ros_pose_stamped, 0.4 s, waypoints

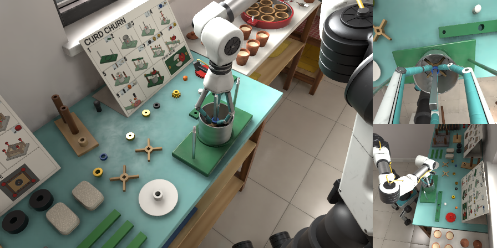R 186 -419 889, -1 0 -100, -100 -6 1, 18, tips 0 -14 199, 13 8 199, -14 8 199. Base. Camera 401 134 1556, -14 -63 -76, -98 22 0
pose: {position: {x: 0.1855, y: -0.4192, z: 0.8891}, orientation: {x: 0.729, y: -0.684, z: -0.003, w: 0.001}}
gripper: {position: 0.0178}
thumb: {thumb_x: 0.0000, thumb_y: -0.0141, thumb_z: 0.1991}
index: {index_x: 0.0134, index_y: 0.0081, index_z: 0.1989}
middle: {middle_x: -0.0138, middle_y: 0.0085, middle_z: 0.1990}
base: {forward: 0.0000, left: 0.0000, turn_left: 0.000}

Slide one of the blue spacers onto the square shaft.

pose: {position: {x: 0.1858, y: -0.4194, z: 0.8889}, orientation: {x: 0.729, y: -0.684, z: -0.002, w: 0.001}}
gripper: {position: 0.0170}
thumb: {thumb_x: 0.0000, thumb_y: -0.0151, thumb_z: 0.1991}
index: {index_x: 0.0144, index_y: 0.0081, index_z: 0.1989}
middle: {middle_x: -0.0149, middle_y: 0.0085, middle_z: 0.1990}
